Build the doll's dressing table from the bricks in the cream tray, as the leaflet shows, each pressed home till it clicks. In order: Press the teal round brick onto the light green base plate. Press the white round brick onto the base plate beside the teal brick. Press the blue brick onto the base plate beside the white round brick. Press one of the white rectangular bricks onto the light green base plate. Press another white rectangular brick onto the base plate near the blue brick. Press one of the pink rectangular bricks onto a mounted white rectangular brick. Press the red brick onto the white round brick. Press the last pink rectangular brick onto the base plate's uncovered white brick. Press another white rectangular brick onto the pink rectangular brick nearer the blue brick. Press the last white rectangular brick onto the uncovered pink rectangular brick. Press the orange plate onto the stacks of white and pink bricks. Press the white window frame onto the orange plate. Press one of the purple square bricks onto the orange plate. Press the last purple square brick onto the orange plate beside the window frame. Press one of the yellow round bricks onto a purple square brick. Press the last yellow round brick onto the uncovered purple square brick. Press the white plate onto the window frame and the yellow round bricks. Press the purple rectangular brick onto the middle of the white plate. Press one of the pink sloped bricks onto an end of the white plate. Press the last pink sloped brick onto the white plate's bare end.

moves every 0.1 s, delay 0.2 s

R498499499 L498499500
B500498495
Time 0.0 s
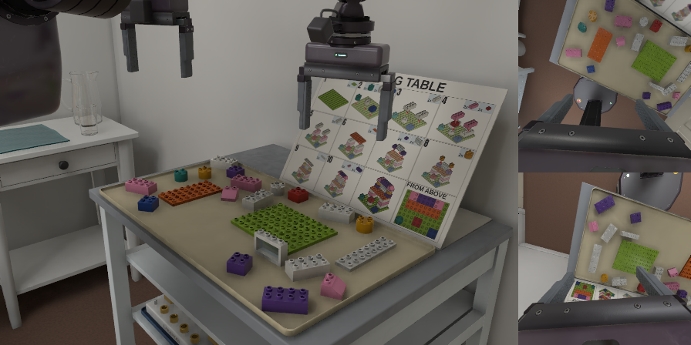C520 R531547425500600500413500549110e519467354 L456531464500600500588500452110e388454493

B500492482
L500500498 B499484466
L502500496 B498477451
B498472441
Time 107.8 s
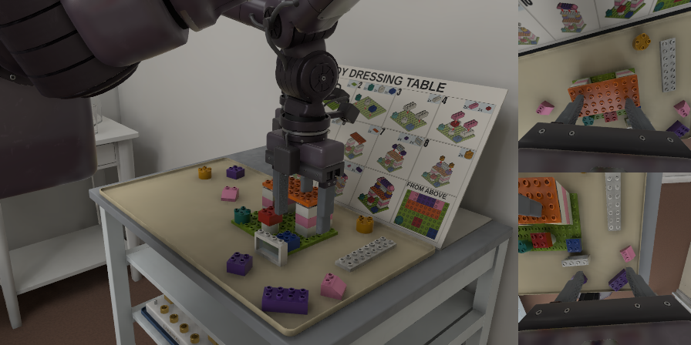C520 R516577412500600500567500426074e533475348 L518580458500600500543500410073e449488477

L499507500
L498509500
L498512500
L498515500
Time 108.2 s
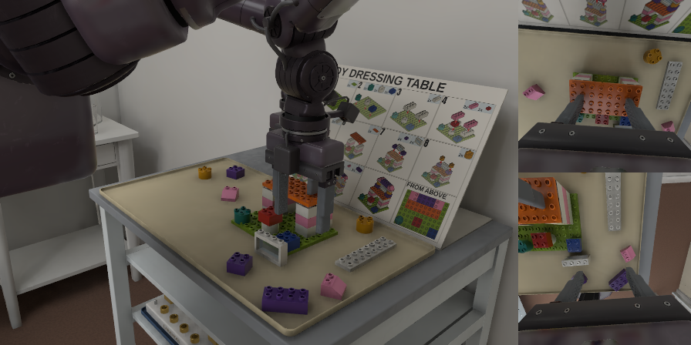C520 R516577412500600500567500426074e533475349 L518582458500600500563500422073e449490477

L498518500
L498519500
L498519500
hold
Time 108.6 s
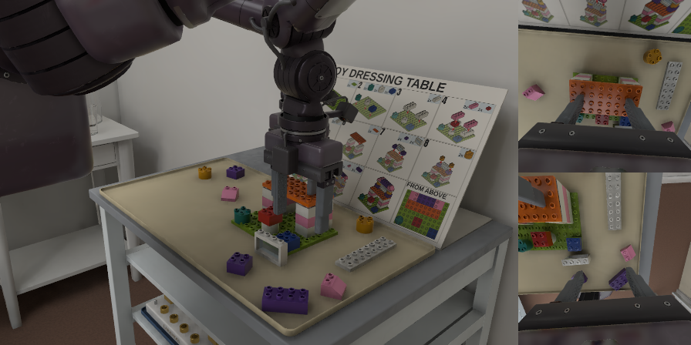C520 R515577412500600500567500426074e533475349 L518582458501600501563500422073e450490477

hold
L498508500500500501469
R499500502 L497500501500501501500
R493504509 L494491506500504500500
R485510516 L490484515500509499500
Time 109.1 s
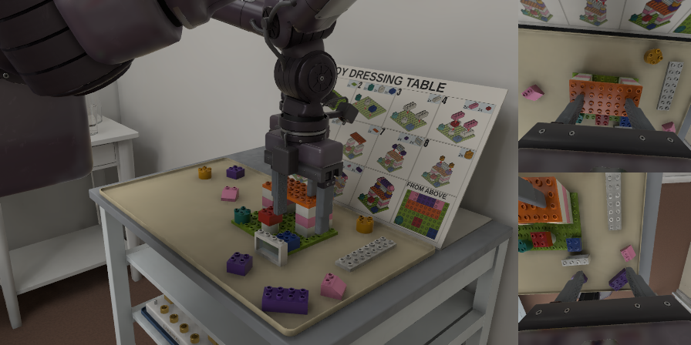C520 R515577412500600500567500426074e533475349 L518582458500600500563500422073e450491477

R477516525 L482487531500519500500
R474522530 L474496546500528500500e477487521
R480523524 L472504553500532500500e474489522
R489519514 L472507554500533500500e476492519
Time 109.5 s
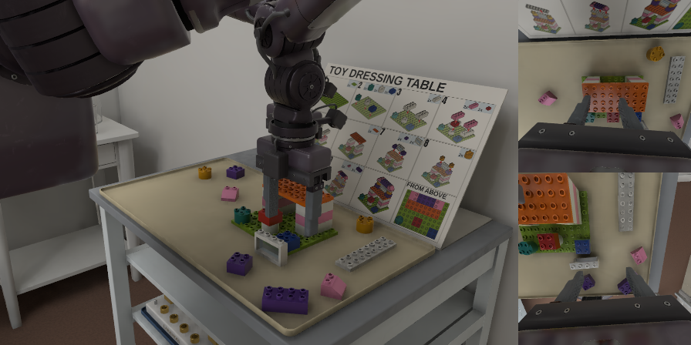C520 R511582419500600500567500426074e533478358 L514578465500600500550500413042e445487482

R496510504 L473507553500533500500
L473506552500533500500
R499499499 L473507552500533500500e479506515
L473508552501533500500e482512514
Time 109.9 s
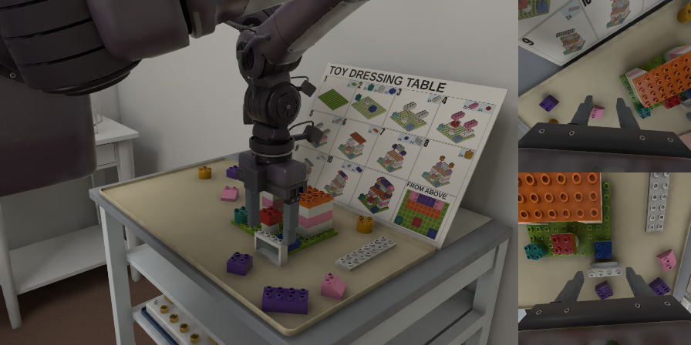C520 R505590427500600499567499426074e532483369 L502581489500600500502500400042e432482492

L473511550501531500500e485514512
L476514545500528500500e488518510
L484517531500519500500e494522507
L491517515501510500500
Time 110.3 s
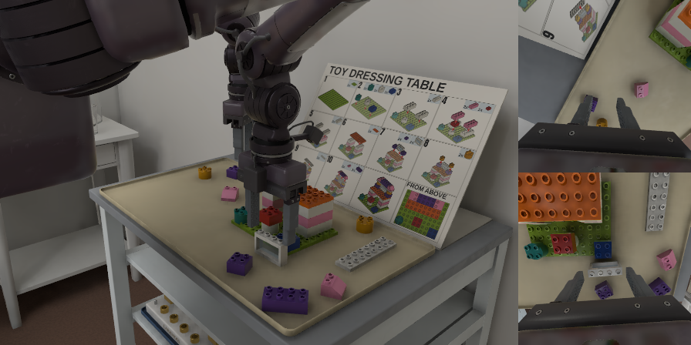C520 R505590427500600500567500426074e532483369 L490585512500600500455500411042e422485498

L497510504501505500500
hold
hold
hold
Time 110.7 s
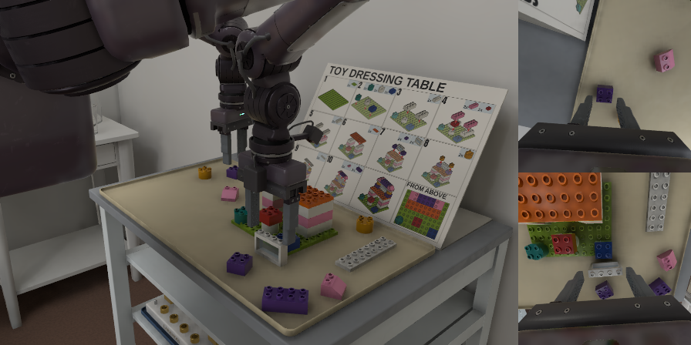C520 R505590427500600500567500426074e532483369 L485592521500600500438500421042e420491500

L499499499
hold
R500500498
hold
hold
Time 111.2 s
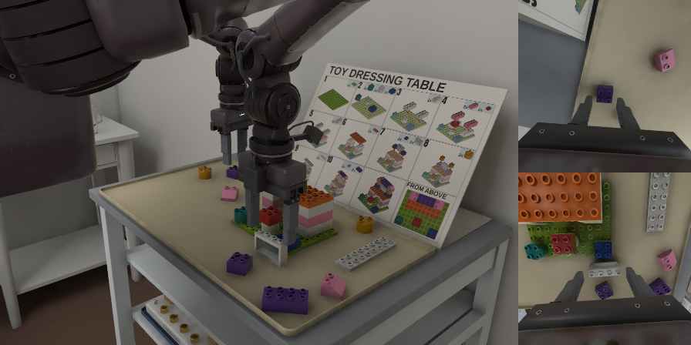C520 R505590427500600500567500426074e532483369 L486592521500600500438500422042e420491500

hold
R500509499
R500518499
R499520499
R500516499
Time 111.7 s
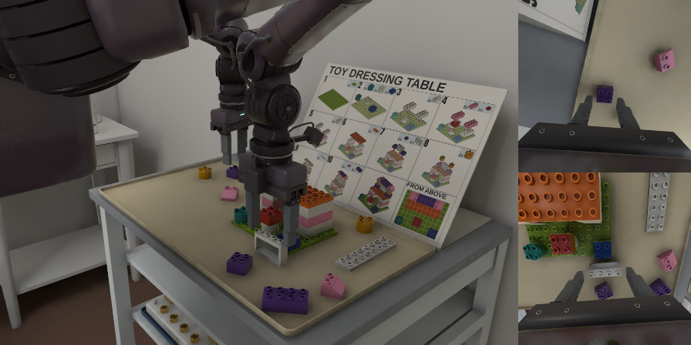C520 R505592426500600500567500426074e532484369 L486592521500600500438500422042e420491500

R499508499
hold
hold
hold
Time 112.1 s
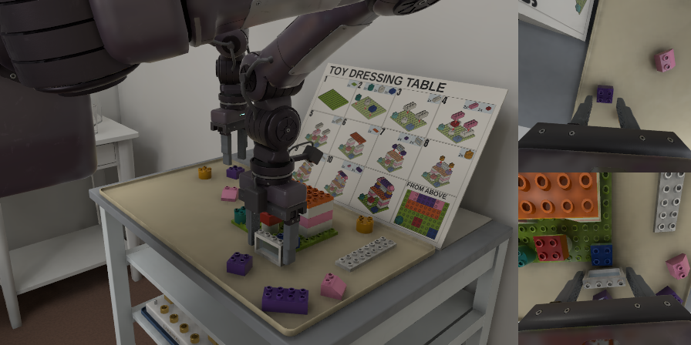C520 R505599426500600500567500426074e532488371 L486592521500600500438500422042e420491500

R500500499500500500460
R500500499500500500460
R499500499500500500460
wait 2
R500499499500500500460
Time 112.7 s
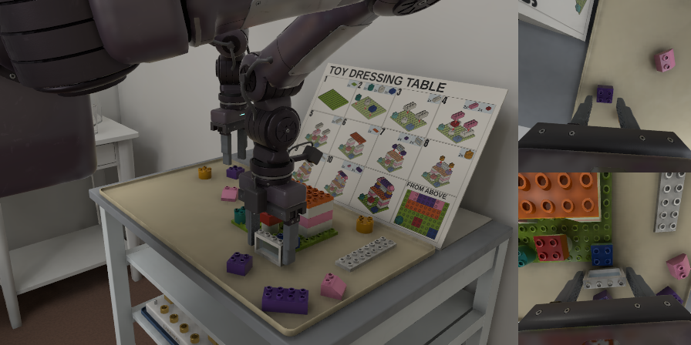C520 R505599426500600500567500426074e532488371 L486592521500600500438500422042e420491500

R500497499500500500490
R500488499501500500490
R500477499501500500490e498484495
R500462501500500500500
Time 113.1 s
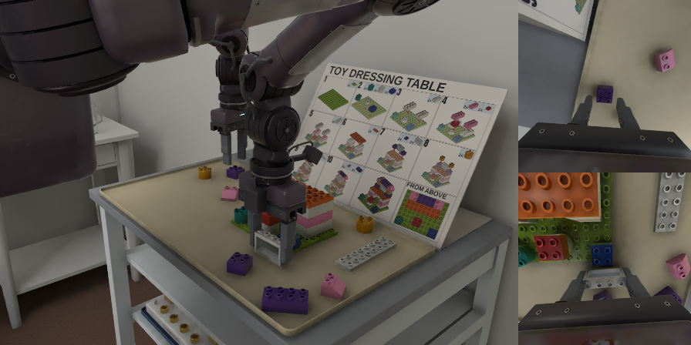C520 R505598426500600499567500426063e532488371 L486592521500600500438500422042e420491500

R502453505
R511463521499501500500
R520478538499502500500
R524488548500503500500
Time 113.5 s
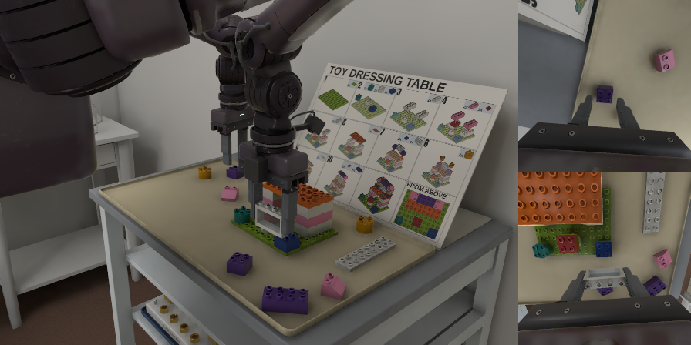C520 R506583428500600500567500426063e531479367 L486592521500600500438500422042e420491500

R524492550501503500500
R523493547501502500500
R521495541501502499500e480505536
R515501529
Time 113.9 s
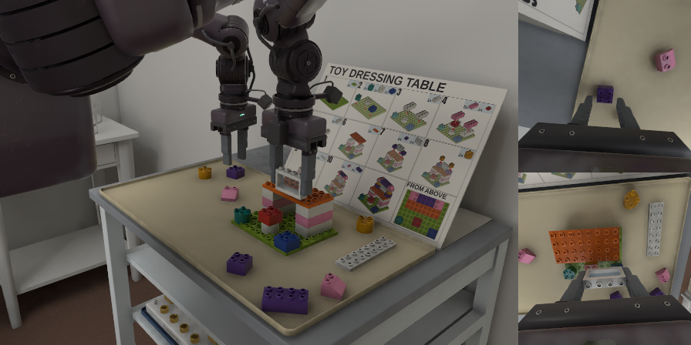C520 R515577447499600499564500423063e526478379 L486592522500600500438500422042e420491500

R509506517
R505507506500501500500
R501505500
hold
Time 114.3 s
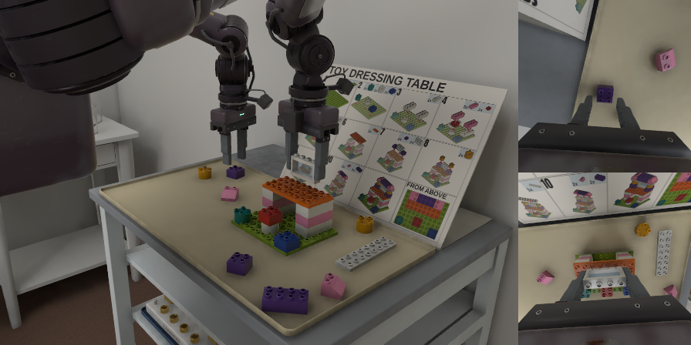C520 R522577461500600500563500422063e519480391 L485592522500600500438500422042e420491500

hold
hold
hold
hold
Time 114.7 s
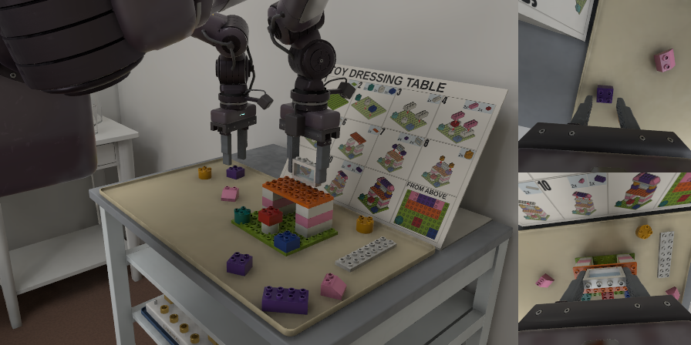C520 R522578462500600500562500422063e519481391 L486592521500600500438500422042e420491500

hold
R500499498
R500499497
hold
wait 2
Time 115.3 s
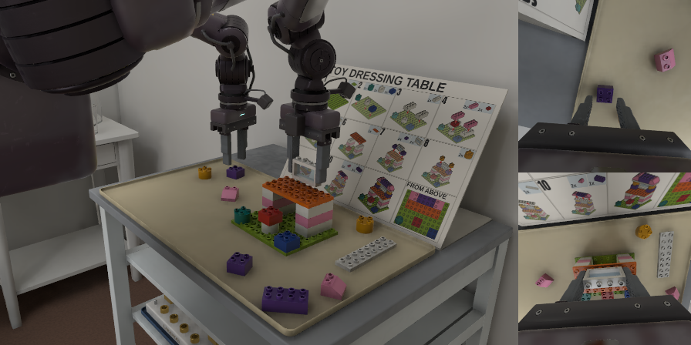C520 R523578462500600500562500422063e519481391 L486592521500600500438500422042e420491500

R500502499 L500507498500499500500
R500504499 L501514498
R500504499 L500516498
R500503499 L500513498
R499502498 L499507498
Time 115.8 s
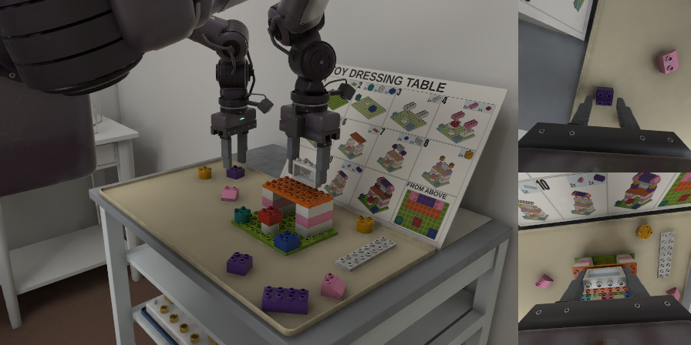C520 R523579462500600500562500422063e519482392 L486595521500600500439500421042e421493500

R499502498
R499504498
R499506498
R499508498
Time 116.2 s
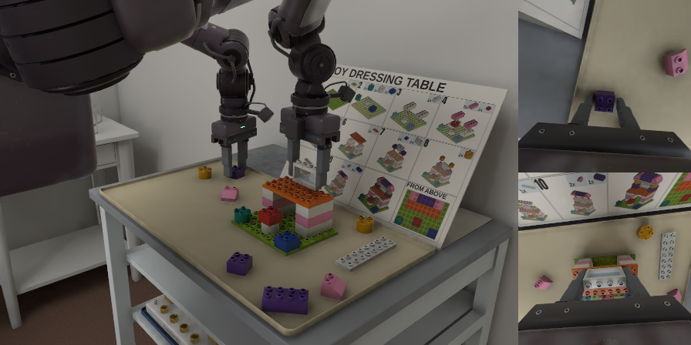C520 R523580462500600500562500422063e519482392 L486599521500600500439500421042e421496500

R499510498
hold
hold
R499507498
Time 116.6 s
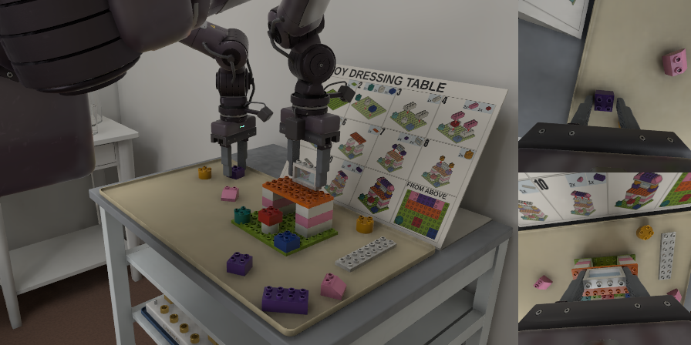C520 R523580462500600500562500422063e519482392 L486599521500600500439500421042e422496500

R499505498
R499504498
L500498499
hold
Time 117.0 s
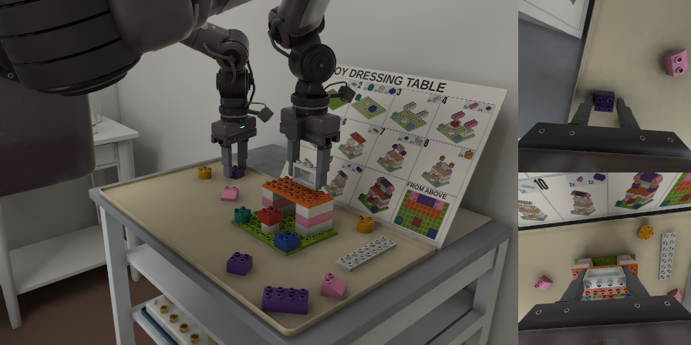C520 R523580462500600500562500422063e519482392 L486599521500600500439500421042e422496500

hold
hold
hold
L501499498
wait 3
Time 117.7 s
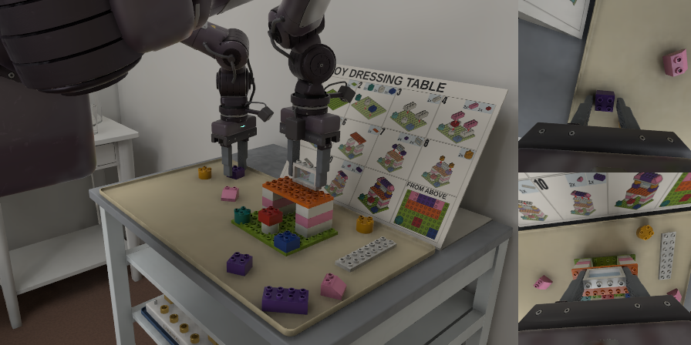C520 R523580462500600500562500422063e519482392 L486599521500600500439500421042e422496500

R499502498
R499500498
hold
L500499498
R499500497
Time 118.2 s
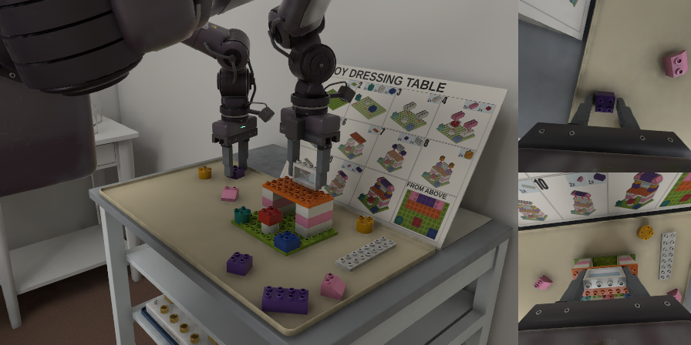C520 R523580462500600500562500422063e519482392 L486599521500600500439500421042e422496500

hold
R500500498
R500501498
R500503498
R500506498
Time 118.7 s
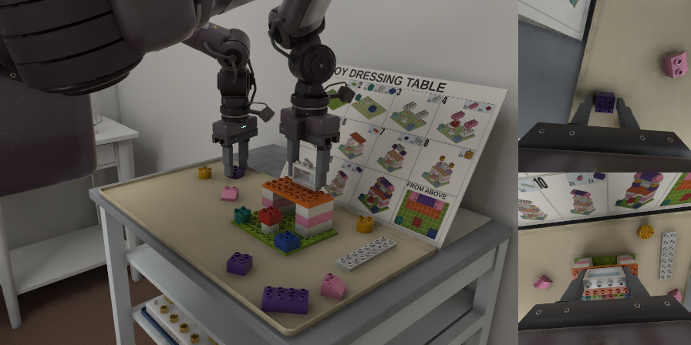C520 R523580462500600500562500422063e519482392 L486599521500600500439500421042e422496500

R500508498
R500509498
hold
hold
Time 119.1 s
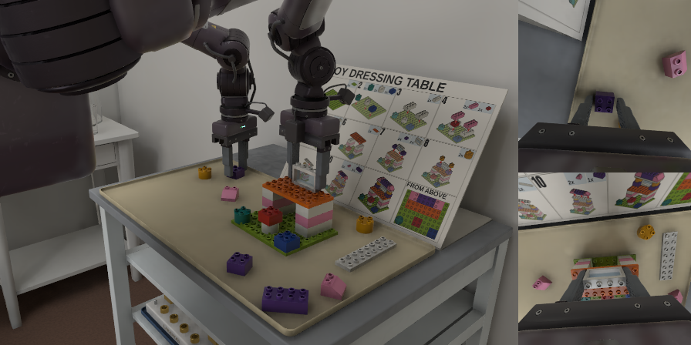C520 R523581462500600500562500422063e519483392 L486599521500600500439500421042e422496500

R500504498
R500501498
R500500498
hold
hold
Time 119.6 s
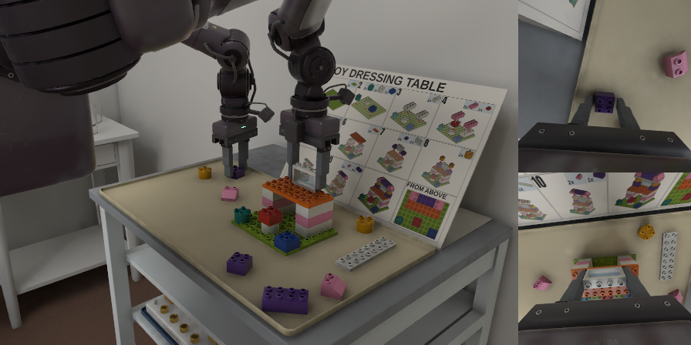C520 R523581462500600500562500422063e519483392 L486599521500600500439500421042e422496500

R500500498500500500514 L499498499501499500460
R500500498500500500511 L499499499500499500460
L500499499500500500460
hold
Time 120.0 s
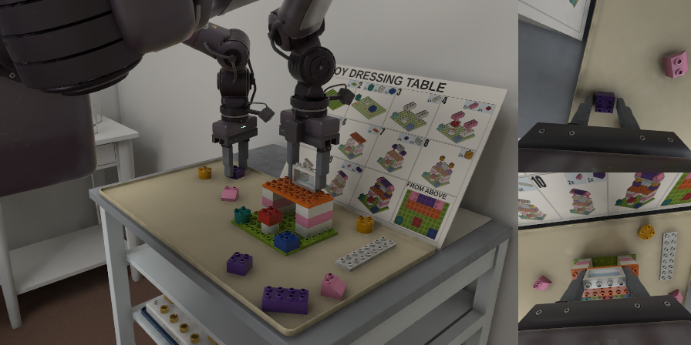C520 R523581462500600500562500422063e519483392 L486599521500600500439500421042e422496500

L500499498500500500462
L499499498500500500500
R499492499 L499494497
R499480499 L501485495
